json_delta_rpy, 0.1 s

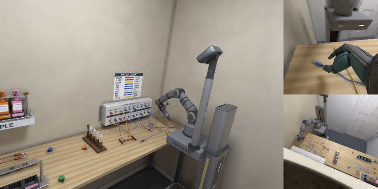R 408 -155 102, -17 -59 -79, -83 51 -20, 15, tips 13 20 105, 13 58 105, 5 36 62. Base. Camera -524 1197 777, 69 -67 -26, -67 -74 11

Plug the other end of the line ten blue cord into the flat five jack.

{"arm": {"position": {"x": -3.4, "y": -2.1, "z": -10.5}, "rotation": {"roll": 1.7, "pitch": 2.0, "yaw": 0.5}, "grip": 0.19}}
